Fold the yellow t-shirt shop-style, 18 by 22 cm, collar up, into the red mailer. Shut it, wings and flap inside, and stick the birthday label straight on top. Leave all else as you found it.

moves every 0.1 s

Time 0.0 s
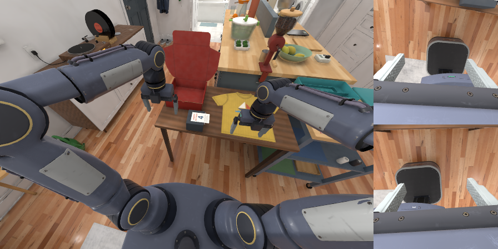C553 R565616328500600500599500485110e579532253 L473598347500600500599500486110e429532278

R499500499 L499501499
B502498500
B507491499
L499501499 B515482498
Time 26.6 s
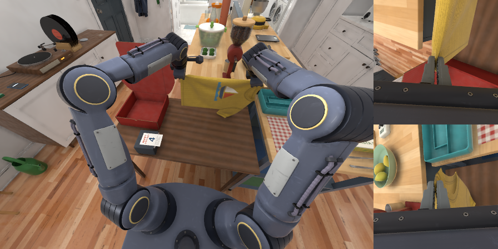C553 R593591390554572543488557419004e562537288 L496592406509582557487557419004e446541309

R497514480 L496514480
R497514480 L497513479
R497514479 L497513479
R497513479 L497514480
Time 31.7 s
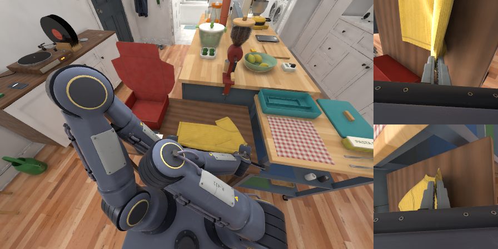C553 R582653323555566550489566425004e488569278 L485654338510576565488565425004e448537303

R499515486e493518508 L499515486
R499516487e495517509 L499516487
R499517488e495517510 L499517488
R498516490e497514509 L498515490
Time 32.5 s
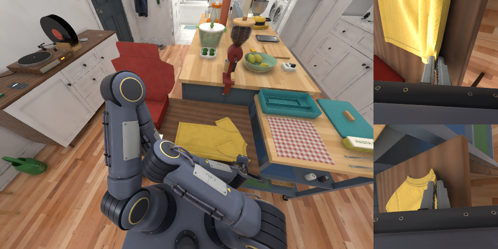C553 R581664315555567550489566425004e484581285 L484665331510576565488565425004e458551323

hold
hold
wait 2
R500499499500500500518 L500499499500500500518
R500499499500500500534e503494501 L500499499500500500534
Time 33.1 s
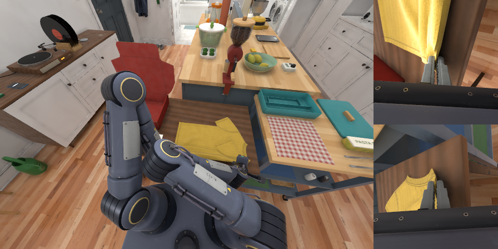C553 R581664315555567550489565425004e484581285 L484665331510576565488565425004e458552323

R500497499 L500497498499500500500
R500496498498501500540 L500496498498500501540
R500495497495500501537 L499495497495500501540
R500494496492500502500 L499493496492500501529
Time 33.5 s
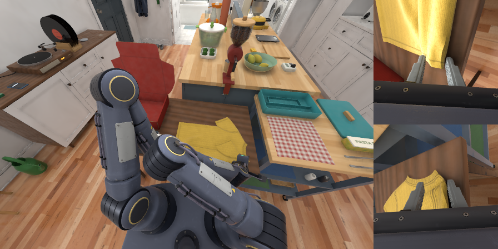C553 R581663315555570546488561422048e487574285 L484664331509579560488561422043e455548319

R500492494490500502500 L499492494490500502500
R499491494489500501500 L500492493489500502500
R499489496490500501500 L500489495490500502500
R500486498491500502500 L500486497491500502500
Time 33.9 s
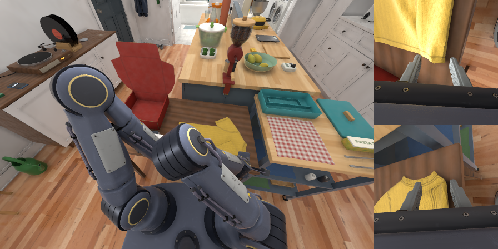C553 R581658313553577535487548414050e498556280 L483659329507587548486548414050e448538305

R502486498493499503500 L499485499492500501500
R503487500494497505500 L500485501493500501500
R504485504494496507500 L500483505493500501500
R506482507494496508500 L501481507492500501500
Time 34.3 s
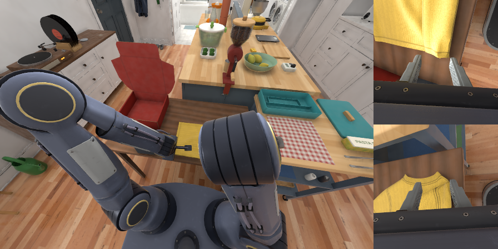C552 R582652314544585529487538409050e519538273 L483652330506592538486539409050e441533293

R506481508493495509500 L500480508490500502500
R505480511491494511500e586474469 L500479510489500502500
R505480515491495511500 L501480512489500502500
R504481518492497510500 L501482515490501502500
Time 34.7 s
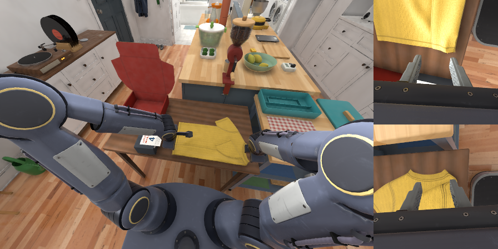C552 R584644320529594521489525404050e552528262 L484644336503597524485524404050e435533289

R503481522493498510500 L502484517491501501500
R503482526493500510500 L502485519492500501500
R503484530493501509500 L502486522493500501500
R502485536493501509500 L502487526493500501500
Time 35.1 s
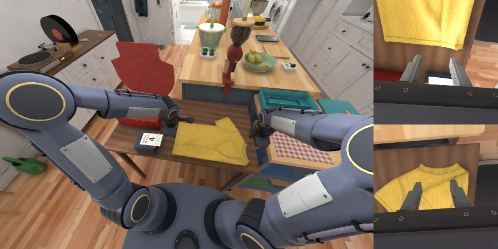C552 R585637332515598510487512402050e564529265 L485638345502599512484512402050e435535294

R502485541494501509500 L503488528493500501500
R503486545494501509500 L503490530493500501500
R502490540495501508500 L503492526494500501500
R502493532496500507500 L502495521495500501500
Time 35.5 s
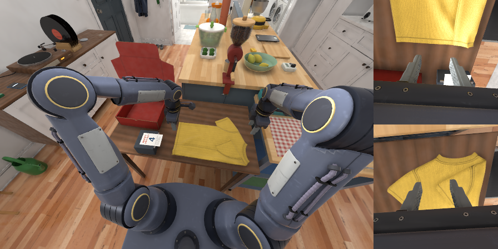C553 R586632350502600501485502401050e563534282 L486634357501600501484501401050e438539303

R501495520498500504500 L501497513
hold
L500499500500500500500
R500499499
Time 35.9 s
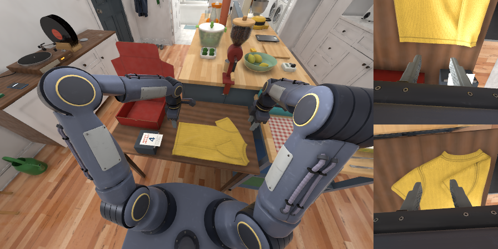C553 R587631353500600500485500401050e563537287 L486633359500600500484500401050e439540307

hold
R499500503 L501501501
R496501509 L501503505
R493504517 L503506510500500500497
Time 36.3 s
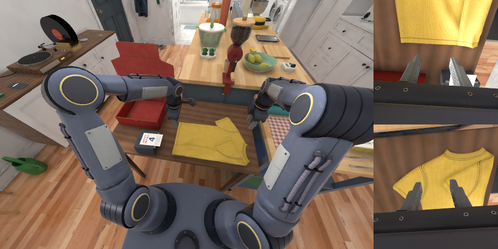C553 R585631356500600500485500401050e563537289 L487634361500600500484500401050e439541308

R490508526 L504510515
R488511531500500500497 L505514518
R487513531 L505516519
R487515530 L505516517
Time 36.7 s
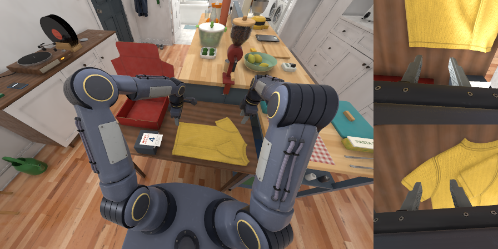C553 R580637370500600499485499401050e560544300 L489641369500600499484499401047e443546315

R488518529 L505517515
R489519527501500500495 L505518514501500500496
R489521525 L504519513
R490522522 L503520512
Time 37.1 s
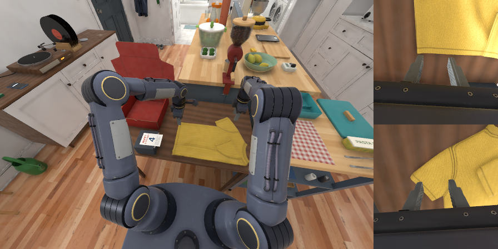C553 R575646381500600500485500401045e557554310 L491649375500600500484500401043e446551322

R490525521 L503522510
R491526519500500500496 L503522509500500500497
R493527516 L502521508
R495525512 L502518506
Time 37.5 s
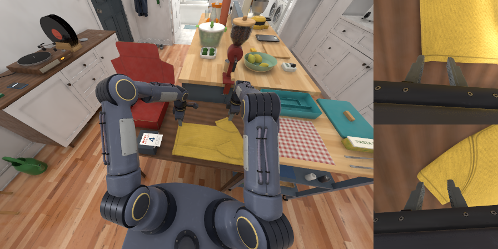C553 R572658389500600499485499401041e556565319 L492659379500600499484499401040e449557328

R496520509 L501514503
R497512505 L500508501
L500503500
hold
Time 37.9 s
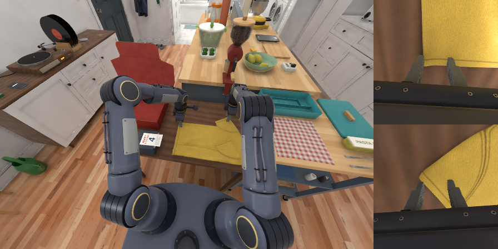C553 R571662391500600499485500401041e555570322 L492662380500600500484500401040e450560330

hold
hold
R502504499 L500504499
R503509498 L500509498
R503512498 L499511498
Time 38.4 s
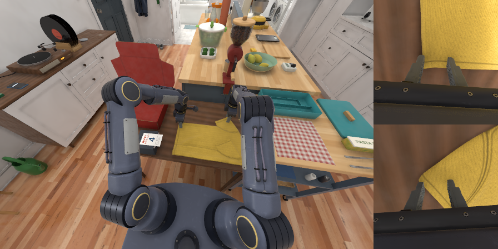C553 R572665391500600500485500401041e556571322 L492665380500600500484500401040e450561330

R502511498 L499510498
R502508498 L499508499
R501506498 L500506499
R500504499 L500504499
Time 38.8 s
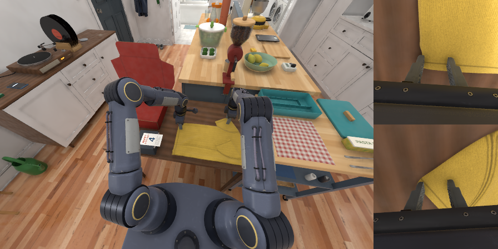C553 R573669391500600500485500401041e556573323 L492668379500600500484500401040e451562332

R500502499 L500503499
R500501499500500500497
hold
R500501499500500500490 L500501499500500500490
L500501499500500500490
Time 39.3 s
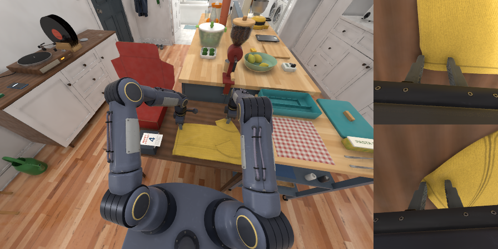C553 R573669391500600500485500401031e556573324 L492669380500600500484500401040e451563332

L500501499500500500490
hold
hold
hold
R500501499500500500490 L500501499500500500490
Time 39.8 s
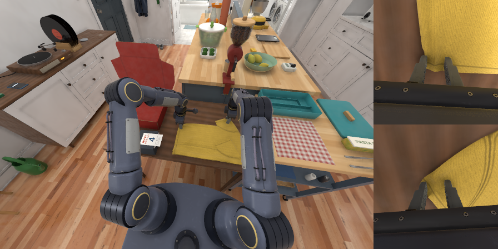C553 R573669391500600500485500401031e556573324 L492669380500600500484500401030e451563332

R500501499500500500490 L500501499500500500490
R500501498500500500490 L500501499500500500503
hold
hold
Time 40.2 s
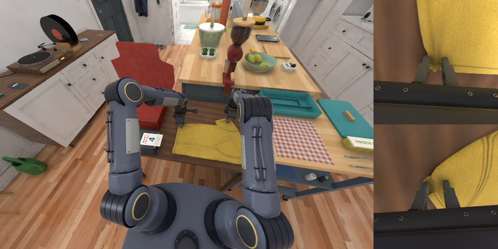C553 R573669391500600500485500401021e556573324 L492669380500600500484500401022e451563332

R500501499500500500503
R500501499500500500493 L500501499500500500490
L500501499500500500490
R500501499500500500490 L500501499500500500490
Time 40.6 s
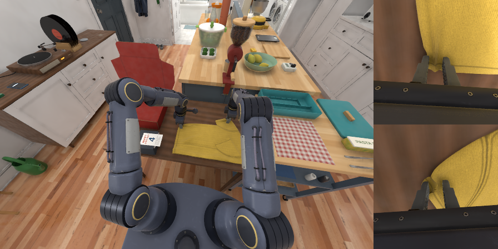C553 R573669391500600500485500401020e556573324 L492669380500600500484500401019e451563332

hold
R500501499500500500493 L500501499500500500493
R500501499500500500493 L500501499500500500493
R500501499500500500495 L500501499500500500493
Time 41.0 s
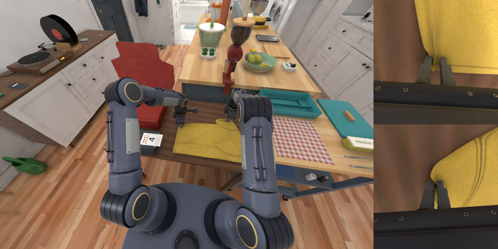C553 R573669391500600500485500401005e556573324 L492669380500600500484500401008e451563332

hold
hold
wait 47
R500498498 L500500499501500500500
R500494498501500500500 L500499499502500500500
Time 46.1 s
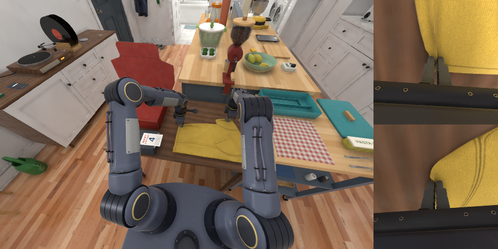C553 R573668391500600500485500401003e556572323 L492668380500600501484501401005e451562332

R500489498502500500500 L499497499503500499495
R499485497503500499500 L499495498504500499500
R499482495504500499500 L499494498505500499500
R499479493504500499500 L500494498506500499500
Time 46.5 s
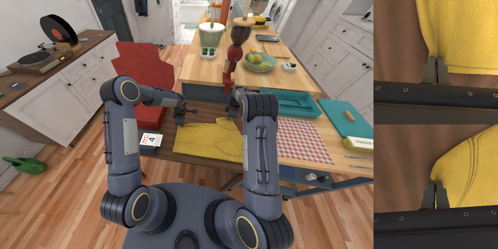C553 R572662390501600506485506401003e556567320 L492667379501600507484507401003e450559330

R499476489504500499500 L500494498507500499500
R498475485505500499500 L500493497508500499500
R497476482506500499500 L499494496508500499500
R496477479506500499500 L499494495508500499500
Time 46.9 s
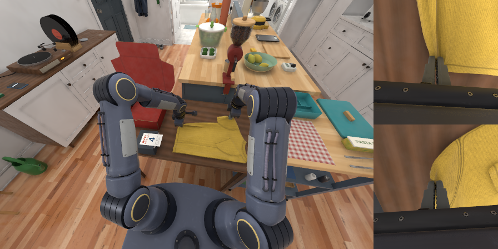C553 R571652383502599514485514402003e554554311 L492665378503598518485518403002e450554325

R496480476505501499500 L499495495508500499500
R496482474505501499500 L499495495508500499500
R496485472505500499500 L499495495508500499500
R495488470505500499500 L499496494508500499500
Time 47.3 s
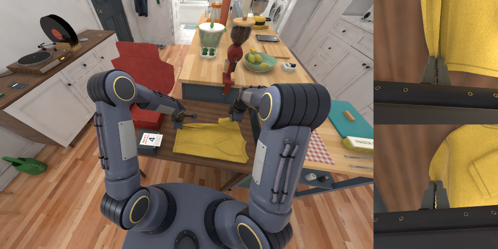C553 R570645372504598521485522404003e554543298 L491663376505595529485530406002e452549320

R496491469505500499500 L499497494509500499500e509490489
R495494469505500499500 L499498494508500499500e513491489
R495497468506500499500 L500498494508500498500e520490487
R495500468506500499500 L500499493508500498500e529490485
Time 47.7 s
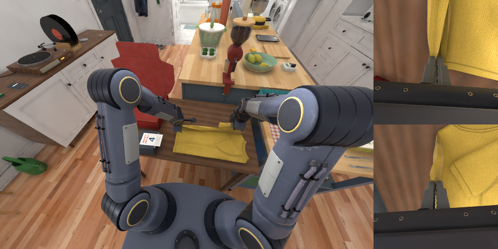C553 R568643359505595530485530406003e554535285 L491662374507591541486541410002e458545315

R495504469505500500500 L500502493508500499500e548492481
R496507471505500499500 L499503493507500499500e567497474
R497508474505500499500 L498508489504499499500e587511468
R496509476505500499500 L497503492506499499500e601527459
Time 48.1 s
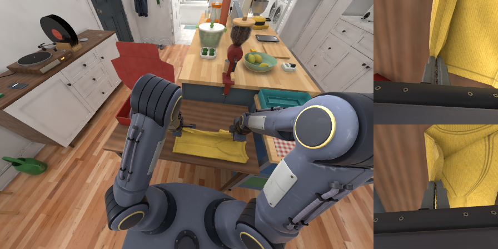C553 R566646347506593537486537408003e555531276 L490665370508588547487548413002e485544305

R497512478505500499500 L499493499509500499500e589535458
R496515478505500499500 L501490501510500499500e560531468
R496517480505500499500 L499497499509499499500e539527481
R497519483506500499500 L498501498509500499500
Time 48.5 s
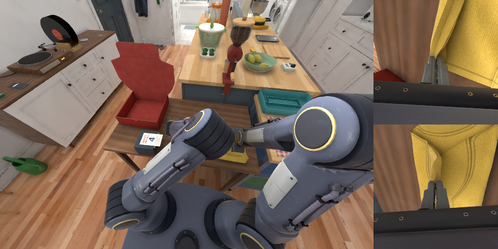C553 R564653339507590544486544411003e554531276 L490663370509580559488560421002e513557291

R498520486506500500500 L499502498509500499500
R498519489505500500500 L499502498508500499500
R498517493504500499500 L499503499506500499500
R498514496503500499500 L498503499505500499500
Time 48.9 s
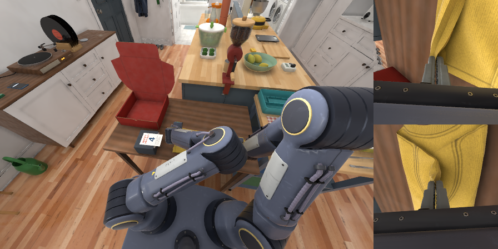C553 R564661335508586550487551415003e555534284 L490664370511574567489568427002e523568287

R499511497503500500500 L499502499504500499500
R500508498503500500500 L500502499503500500500
R499505499 L500501499502500500500
R499502499
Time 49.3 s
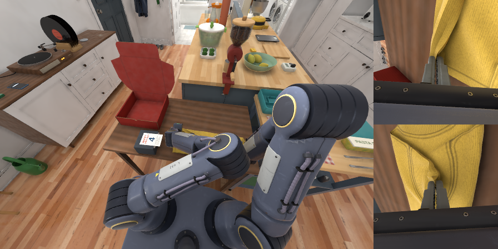C553 R563664334508585552487553416003e555537290 L490665369511571570489570430002e526573286

hold
L499500500
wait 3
R499499500
hold
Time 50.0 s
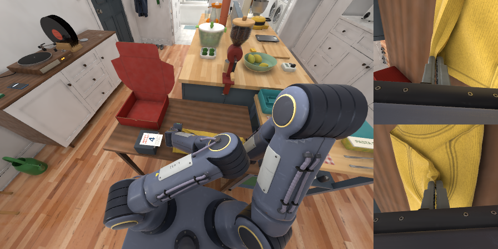C553 R564664334508585552487553416003e555538290 L490665370511571570489570430002e526573286

R499500500
hold
hold
R500498500 L499499497
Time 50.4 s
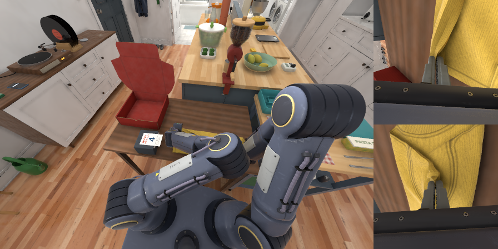C553 R563665334508585552487553416003e555538290 L490665369511571570489570430002e526573286

R500498501 L499498495
R500498503 L498496493498500500500
R500498505 L498496492496500500500
R500498505500500500500 L498497491494500501500
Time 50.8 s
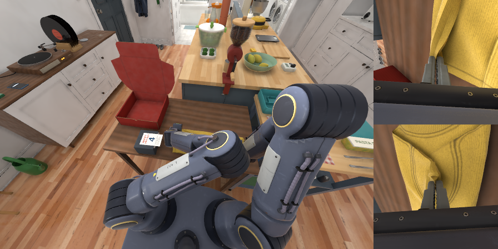C553 R564664336508585552487553416003e555537290 L490664367511574567488567427002e524570285

R500498504498500500500 L498498491492500501500
R500498503497500500500 L499498492490500501500
R500497502496500501523 L498498493488500502523
R500497501494500501500 L499499494487500502500
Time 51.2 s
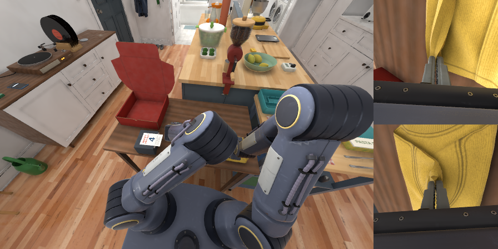C553 R564663337507588547486548413003e555537289 L489663363509584554487555417002e513556289

R500496501492500501540 L499498497487500502540
R499496501492500501540 L501495503490501501540e459477517
R499496500492500501540 L501494504491501501540e501501500
R500497499492500501539 L500498498490500502537e523513493
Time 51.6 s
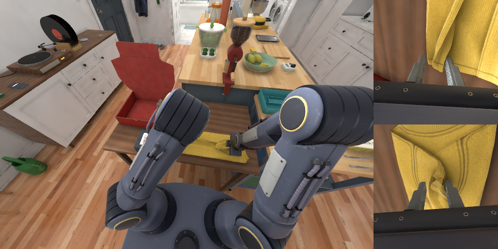C553 R564662338506593536486537408041e556535286 L490662364508591540485541410041e498546294

R500498500490500502500 L499500498488499503500
R500498501488500502500 L498501500485499503500
R500499501487500502500 L499502500484500503500
R500501500486500502500 L499502500484500503500
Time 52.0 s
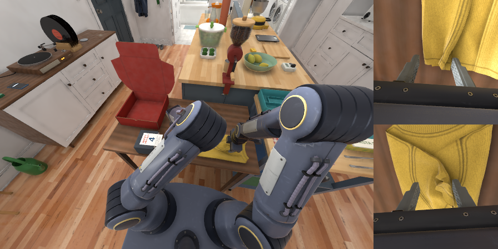C553 R564662338503598519485519403058e556536287 L490663364503598520485520403057e508555295

R500502500486500502500 L499502499485500502500
R499502500488500502500 L499502499487500502500
R499501499491500502500 L499501499490500502500
R500501499493500501500 L499501499493500501500
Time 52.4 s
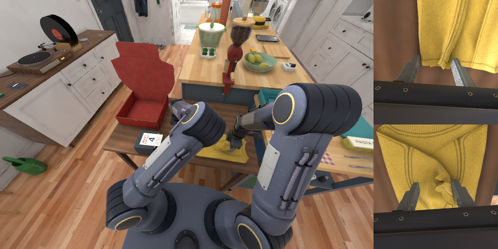C553 R564663338500600502485502401058e557539292 L489663364500600502484502401057e511561301

R500500499 L500501499496500500500
R499500499499500500500
hold
hold
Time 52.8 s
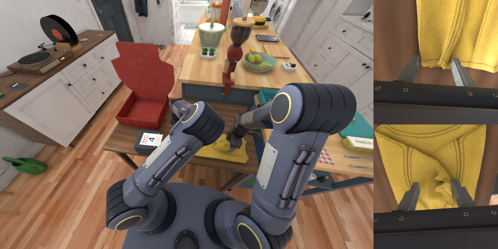C553 R564663338500600500485500401058e557540294 L489664364500600499484499401057e510562302

R500499498493500501500 L501497499495500501500
R500498496487500502500 L502496497489500502500
R499500493485500502500 L500497494487500502500
R498501490486500502500 L498498490488500501500
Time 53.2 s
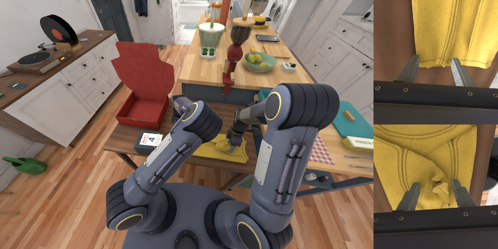C553 R564663336497598482485482403058e557543298 L490663362497599484484484402057e510565306

R498501487491500502500 L498500487493500501500
R497500484496500501500 L498501485496500501500
R497500482 L497501483
R497500482 L497501483
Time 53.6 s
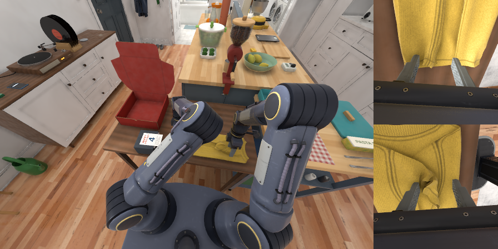C553 R563663330496597476485476404058e557543299 L489663356496598479485479404057e511565305

R497500482 L497501483
R497500482 L497501483
R497500483 L497501485
R497499484 L498500486
